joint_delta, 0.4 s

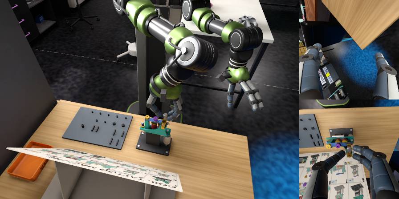R joints -42 42 50 -30 -115 -56, 551 136 1054, 0 5 -100, -1 100 5, 17, tips 0 -18 145, 12 17 146, -12 15 146. L joints 29 -16 118 0 -97 0, 413 404 1008, 61 33 -72, -63 -34 -69, 126, tips 0 75 145, 12 -74 147, -12 -74 147. Torso joints 816. Base. Camera 952 165 1533, -68 -13 -72, -20 98 1

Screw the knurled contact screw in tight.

R491471552454559354501t500500500i500500500m500501500 L500500501500500500500i500500500m500500500 B500500500
